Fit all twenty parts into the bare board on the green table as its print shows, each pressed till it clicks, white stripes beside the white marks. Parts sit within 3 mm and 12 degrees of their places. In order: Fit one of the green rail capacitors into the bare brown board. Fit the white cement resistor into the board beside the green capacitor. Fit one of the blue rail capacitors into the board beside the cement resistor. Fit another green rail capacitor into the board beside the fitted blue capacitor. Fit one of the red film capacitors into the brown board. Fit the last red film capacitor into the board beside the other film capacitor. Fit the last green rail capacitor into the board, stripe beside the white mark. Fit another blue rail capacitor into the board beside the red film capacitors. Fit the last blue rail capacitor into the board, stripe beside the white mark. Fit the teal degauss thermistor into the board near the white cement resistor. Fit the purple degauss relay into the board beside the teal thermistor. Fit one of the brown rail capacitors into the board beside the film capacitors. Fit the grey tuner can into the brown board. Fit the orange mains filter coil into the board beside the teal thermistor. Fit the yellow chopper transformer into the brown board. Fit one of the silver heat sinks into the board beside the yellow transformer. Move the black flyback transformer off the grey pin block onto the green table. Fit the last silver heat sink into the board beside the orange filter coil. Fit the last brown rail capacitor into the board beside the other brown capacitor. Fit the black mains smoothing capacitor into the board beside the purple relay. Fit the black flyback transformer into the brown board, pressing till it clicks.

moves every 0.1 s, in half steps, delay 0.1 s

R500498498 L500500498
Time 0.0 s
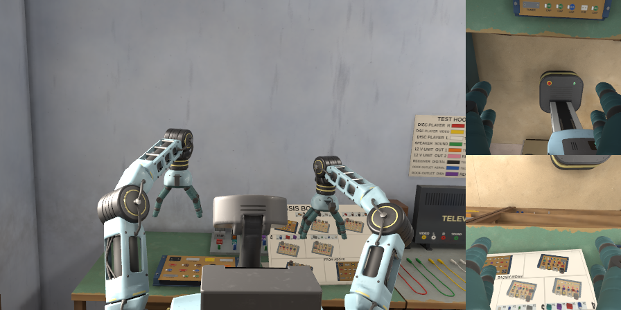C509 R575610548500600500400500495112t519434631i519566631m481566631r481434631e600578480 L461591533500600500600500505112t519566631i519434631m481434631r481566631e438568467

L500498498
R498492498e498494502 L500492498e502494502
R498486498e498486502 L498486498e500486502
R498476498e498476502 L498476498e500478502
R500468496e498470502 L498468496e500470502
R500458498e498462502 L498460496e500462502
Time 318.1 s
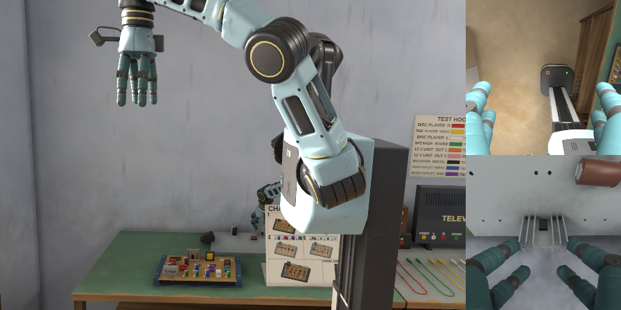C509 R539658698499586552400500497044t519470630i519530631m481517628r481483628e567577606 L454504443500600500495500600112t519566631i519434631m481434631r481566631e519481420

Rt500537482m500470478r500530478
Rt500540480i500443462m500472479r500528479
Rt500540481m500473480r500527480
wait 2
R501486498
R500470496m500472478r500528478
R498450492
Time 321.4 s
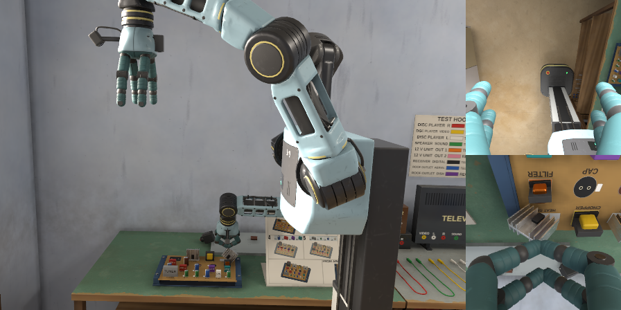C509 R498647611499585552400500498000t519493623i519502622m481505624r481495624e575595582 L454504443500600500495500600112t519566631i519434631m481434631r481566631e520481421

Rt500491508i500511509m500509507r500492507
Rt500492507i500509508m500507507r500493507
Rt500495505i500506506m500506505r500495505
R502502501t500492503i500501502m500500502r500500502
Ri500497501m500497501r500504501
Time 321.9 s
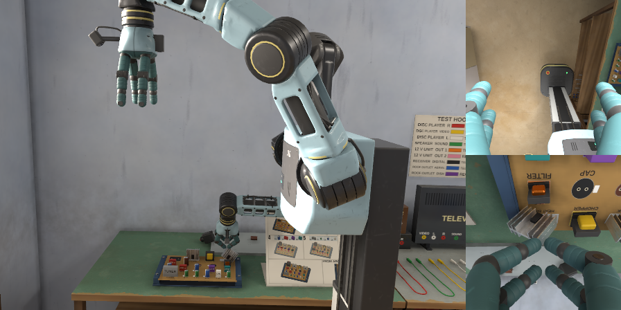C509 R498646610499586552400500498003t518491629i519510630m481510630r481490630e575595582 L454504443500600500495500600112t519566631i519434631m481434631r481566631e520481421

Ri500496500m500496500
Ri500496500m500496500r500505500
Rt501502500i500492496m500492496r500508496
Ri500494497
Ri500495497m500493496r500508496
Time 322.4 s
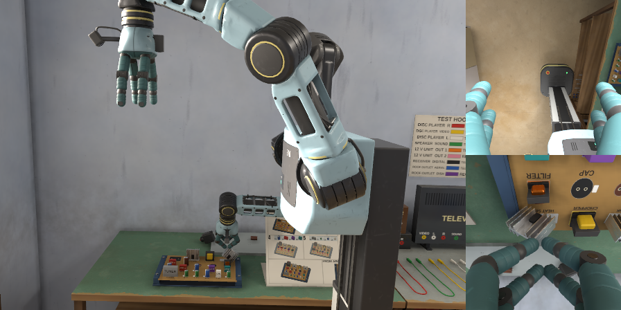C509 R497646610499586551400500498000t518488629i519505630m481507631r481494631e575595582 L454504443500600500495500600112t519566631i519434631m481434631r481566631e520481421

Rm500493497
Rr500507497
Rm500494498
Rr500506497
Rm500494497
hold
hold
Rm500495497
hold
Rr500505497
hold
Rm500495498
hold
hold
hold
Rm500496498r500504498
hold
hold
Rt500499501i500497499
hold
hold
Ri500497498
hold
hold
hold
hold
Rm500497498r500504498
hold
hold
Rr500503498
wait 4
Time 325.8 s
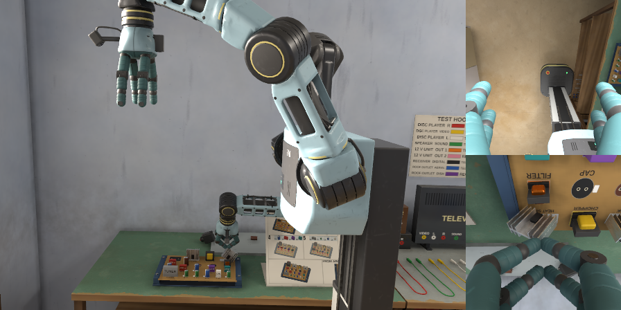C509 R497646610499586552400500498000t518491629i519504629m481507629r481494629e575595582 L454504443500600500495500600112t519566631i519434631m481434631r481566631e520481421

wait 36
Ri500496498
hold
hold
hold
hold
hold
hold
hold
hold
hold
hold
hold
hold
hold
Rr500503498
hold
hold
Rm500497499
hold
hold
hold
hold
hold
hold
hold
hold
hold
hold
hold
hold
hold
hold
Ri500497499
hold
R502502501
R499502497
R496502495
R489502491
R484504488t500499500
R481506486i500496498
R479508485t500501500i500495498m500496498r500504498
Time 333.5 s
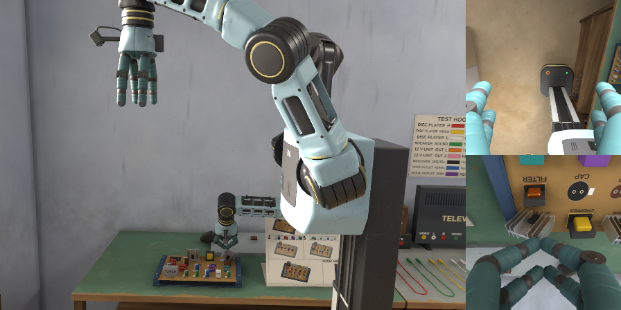C509 R496646609499586552400500498000t518490629i519504629m481507629r481494629e573596582 L454504443500600500495500600112t519566631i519434631m481434631r481566631e520481421

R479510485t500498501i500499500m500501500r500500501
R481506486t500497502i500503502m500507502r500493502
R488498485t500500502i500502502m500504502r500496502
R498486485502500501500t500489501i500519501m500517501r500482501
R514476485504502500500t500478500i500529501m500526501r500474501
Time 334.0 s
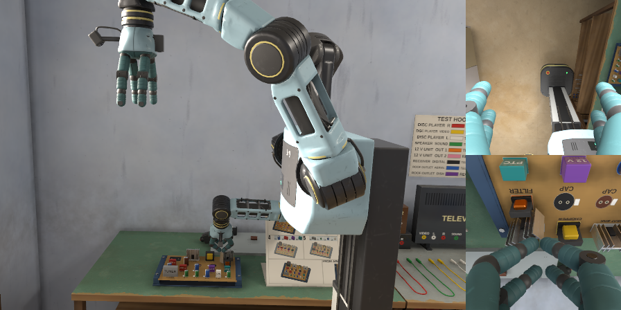C509 R492648606499586552400500498001t518488631i519505630m481511630r481490630e569598581 L454504443500600500495500600112t519566631i519434631m481434631r481566631e520481421

R526472481507502500500t500475500i500530500m500527500r500473500
R534474476509502501500m500518500
R532480475509500501500t500493500
R522488483507500500500m500503500r500497500
R512494491
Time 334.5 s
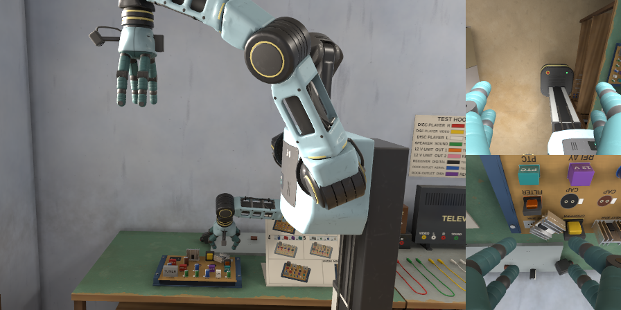C509 R496643602499583555400500498058t518462631i519536631m481538631r481462631e573597580 L454504443500600500495500600112t519566631i519434631m481434631r481566631e520481421

hold
hold
R501500498m500499500r500501500
Rt500499500i500501500m500499500r500501500
R501502503502496501500m500500499r500500499
R499502506502490504500m500501500r500499500
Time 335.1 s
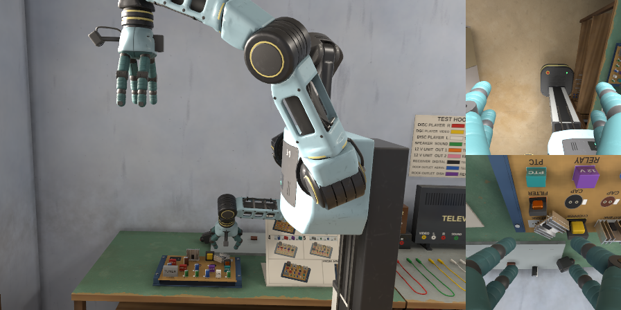C509 R497642601499582557400500498059t518462631i519538631m481539631r481461631e573597580 L454504443500600500495500600112t519566631i519434631m481434631r481566631e520481421

R497506512506480506500m500501500
R496508518509474508500
R494510522513468510500
R494514525514464511500r500501500
R493516526513460513500
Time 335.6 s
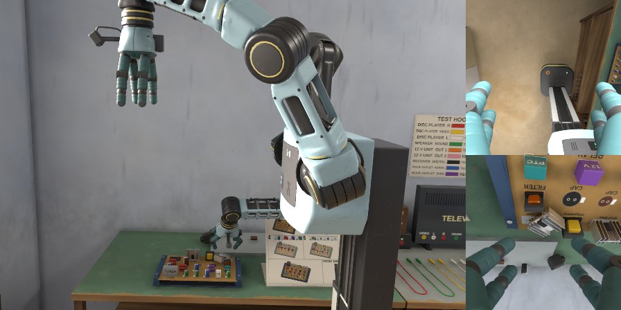C509 R496644604489579560401497486061t518461631i519538631m481539631r481460631e577593583 L454504443500600500495500600112t519566631i519434631m481434631r481566631e520481421

R495518527513458513500
R496520526513458513500
R497520524513460513500
R499518521514462511500
R500518519513466510500
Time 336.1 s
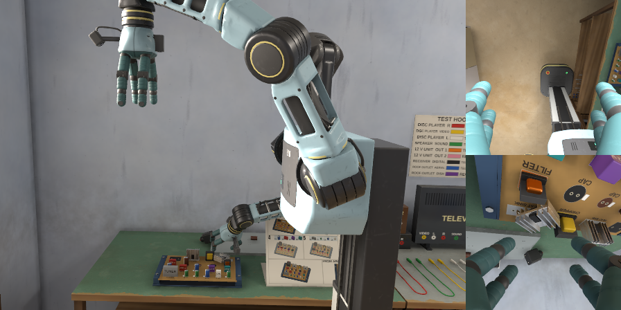C509 R493647610465572560410491458061t518461631i519538631m481539631r481461631e584584588 L454504443500600500495500600112t519566631i519434631m481434631r481566631e519481421

R501514514509472508500
R500512512507478507500
R500508507504486505500
hold
R502500501502496501500
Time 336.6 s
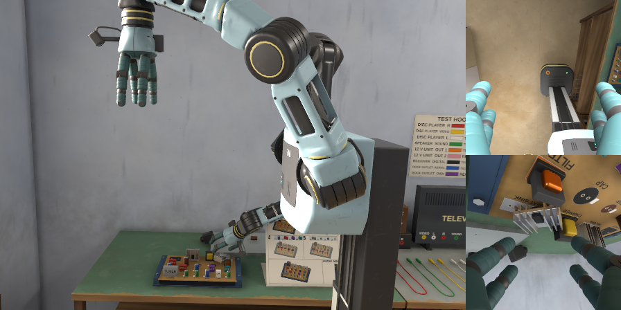C509 R493650613451566557419490442061t518461631i519538631m481539631r481461631e587579590 L454504443500600500495500600112t519566631i519434631m481434631r481566631e519481421

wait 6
R503500499
hold
hold
hold
R500508500
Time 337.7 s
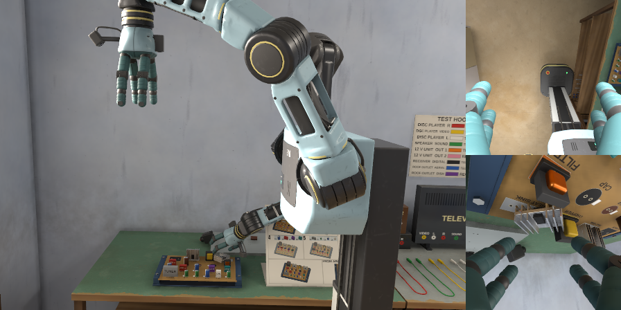C509 R493651613449565556421490440061t518461631i519538631m481539631r481461631e588579591 L454504443500600500495500600112t519566631i519434631m481434631r481566631e519481421

R499518502
R497528501
R497532501
R500530500e488514497
R500524500
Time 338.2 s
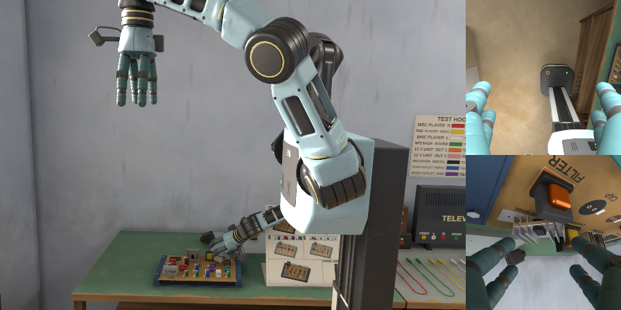C509 R492655614449565557421490440061t518461631i519538631m481539631r481461631e586581590 L454504443500600500495500600112t519566631i519434631m481434631r481566631e519481421

hold
hold
hold
Rt500505500i500495500m500495500r500505500
hold
Rt500505500i500495500m500495500r500505500
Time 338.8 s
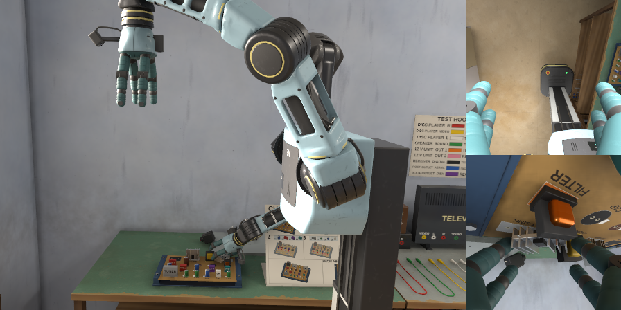C509 R492658614449565556421490440059t518462631i519538631m481539631r481462631e585582589 L454504443500600500495500600112t519566631i519434631m481434631r481566631e519481421

Rt500504500i500496500m500495500r500505500
Ri500496500m500496500r500504500
Rt500506499i500490499m500491499r500509499
Rm500492499
Rt500507499i500490499m500492499r500508499
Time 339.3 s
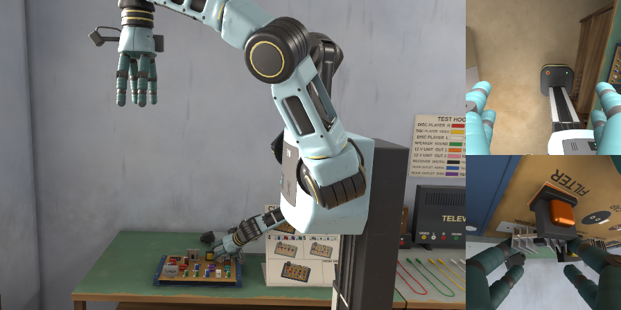C509 R492658614449565556421490440048t518468631i519532631m481531631r481469631e585582589 L454504443500600500495500600112t519566631i519434631m481434631r481566631e519481421

Rt500506500i500492499m500497500r500503500
Rt500504499i500494499m500501500r500499500
Ri500495499m500503500r500497500
Rt500503499m500503500r500497500
Rt500502500i500496499m500503500r500497500
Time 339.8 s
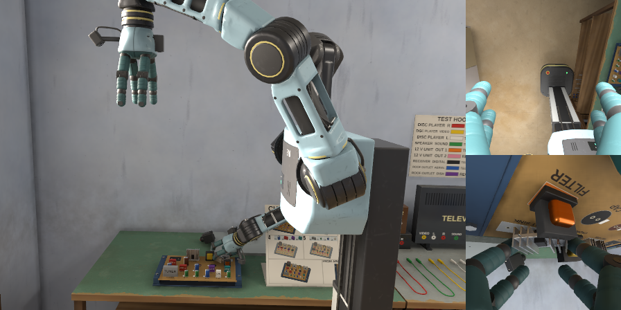C509 R492658614449565556421490440047t518469631i519532631m481526630r481475630e585582589 L454504443500600500495500600112t519566631i519434631m481434631r481566631e519481421

Rt500501500i500498500m500501500r500499500
R503496499t500501500i500499500m500499500r500501500
R503492499500504500500t500501500i500498500m500500501r500500501
R506486499499510497500t500504500i500492499m500495500r500505500
R511482502497518493500m500495499r500506499
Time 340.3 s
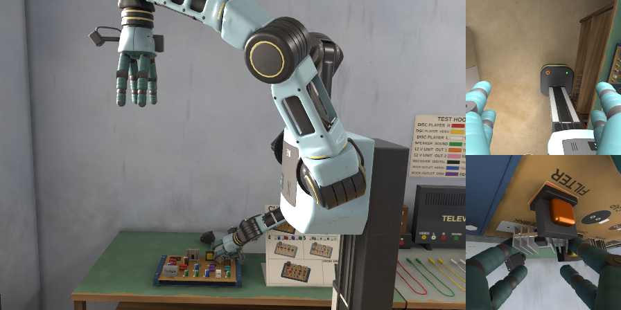C509 R492658614449565557421490440049t518468631i519533631m481528630r481473630e585582590 L454504443500600500495500600112t519566631i519434631m481434631r481566631e519481421

R516480508497526489500t500505499i500491498m500494499
R524484515497534486500i500493499m500498500r500502500
R528490520495538485500t500504499i500495499m500501500r500499500
R529498522495538485500t500503500m500502501
R524506522495536485500t500502500i500496500m500503501r500498501
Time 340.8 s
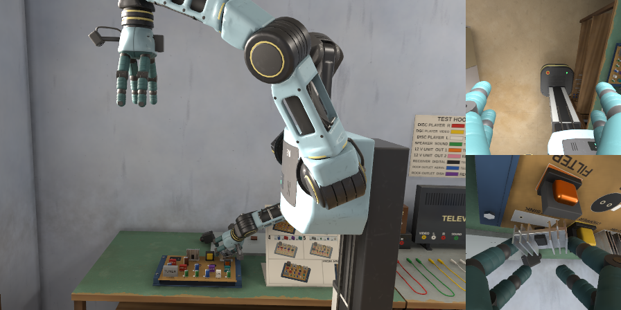C509 R495655616462568562412494453047t518469631i519532631m481523630r481478630e584584588 L454504443500600500495500600112t519566631i519434631m481434631r481566631e519481421

R516512519497532486500r500498501
R510516513497526489500i500497500m500502500
R505514508498518492500r500498500
R503512502t500502500
Rm500501500
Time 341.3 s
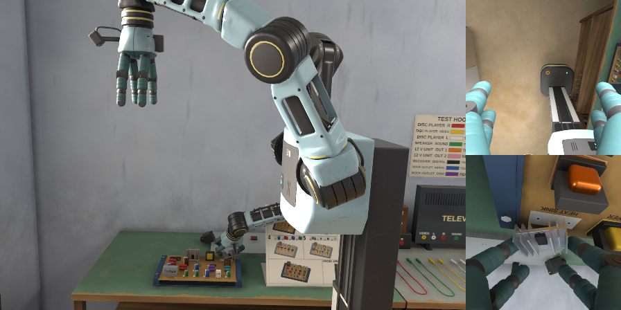C509 R499657620485573567403502475048t518469631i519533632m481526631r481475631e579590586 L454504443500600500495500600112t519566631i519434631m481434631r481566631e520481421

hold
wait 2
Rt500501500i500498500
Ri500499500
Rt500499500i500501500m500501500r500499500
Rt500497500i500503500m500503500r500496500
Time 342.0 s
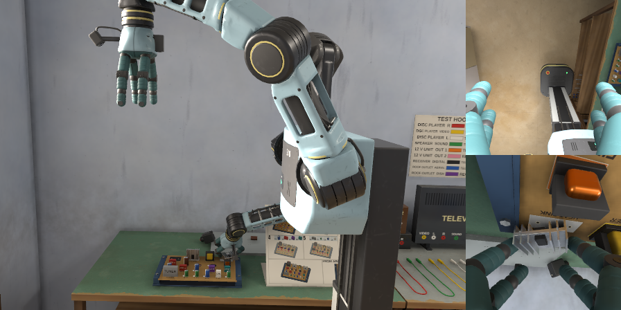C509 R499658620486573567403503477049t518468631i519533632m481527631r481474631e578591586 L454504443500600500495500600112t519566631i519434631m481434631r481566631e520481421

Rt500494500i500505500m500506500r500494500
Rt500495500i500505500m500509500r500491500
Rt500498500i500501500
hold
hold
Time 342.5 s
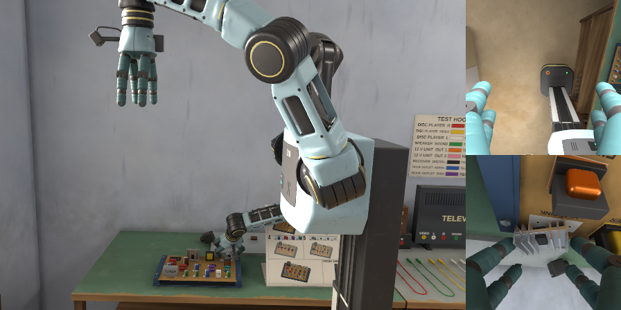C509 R499658620486573567403503477058t518463631i519537632m481535631r481465631e578591586 L454504443500600500495500600112t519566631i519434631m481434631r481566631e520481421

hold
R501496498 L504494498
R501482498e499480506 L504482498e500484500
R503464499e499462506 L503464499e499466502
R502444501e500446504 L503446499e498450503
R503434499e503440502 L503434499e494446506
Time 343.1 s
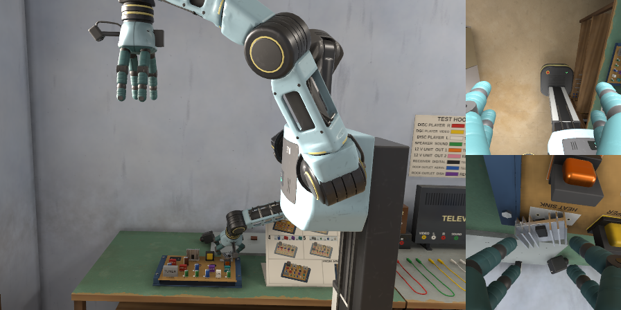C509 R499655620486573567403503477057t518463631i519537632m481536631r481464631e578588586 L454500443500600500495500600112t519566631i519434631m481434631r481566631e519479421

R501432498e502442501 L504432498e494446506
R501440498e500444500 L502440497e496446502
R501448498e498446499 L502448497e501444498
R503462499e497452498 L502462497e504446493
hold
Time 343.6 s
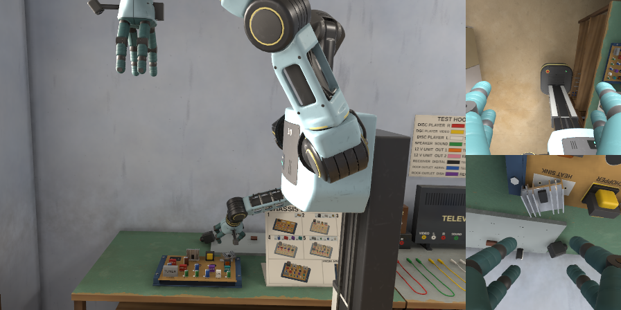C509 R499643620486573567403503477057t518463631i519537632m481536631r481464631e578577587 L454488443500600500495500600112t519566631i519434631m481434631r481566631e519468421

R503490499
hold
hold
L503498499
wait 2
B505500500
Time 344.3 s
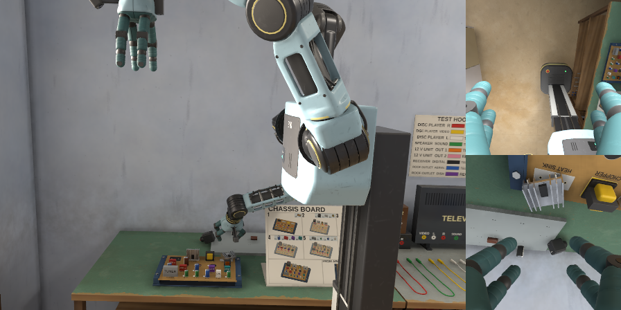C509 R499641620486573567403503477057t518463631i519537632m481536631r481464631e578573586 L454486443500600500495500600112t519566631i519434631m481434631r481566631e520463421

B516499500
B529499500
B540499500
B548498500
B552498500
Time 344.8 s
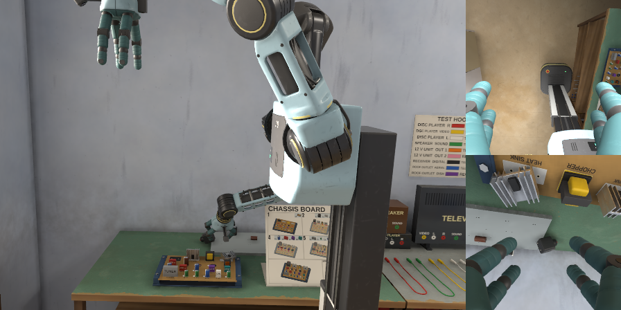C509 R487641620486573567403503477057t518463631i519537632m481536631r481464631e567573586 L442486443500600500495500600112t519566631i519434631m481434631r481566631e509463421

B551498500
B546499500
B537499500
B526499500
B512499500
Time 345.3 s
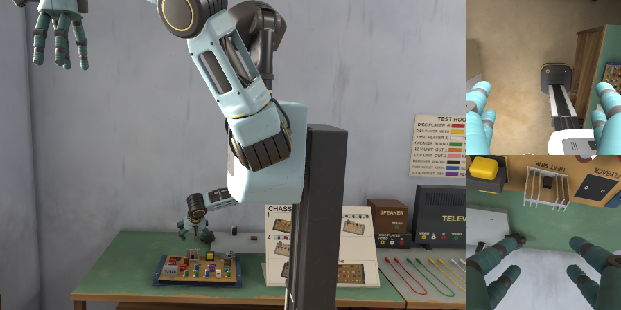C509 R462641620487573567403503477057t518463631i519537632m481536631r481464631e543573586 L416487443501600500495500600112t519566631i519434631m481434631r481566631e485463420

hold
hold
hold
hold
hold
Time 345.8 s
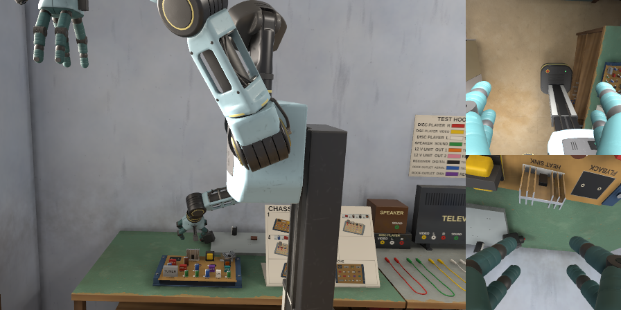C509 R462641620486573567403503477057t518463631i519537632m481536631r481464631e540573586 L417486443500600500495500600112t519566631i519434631m481434631r481566631e482463420

hold
hold
hold
hold
hold
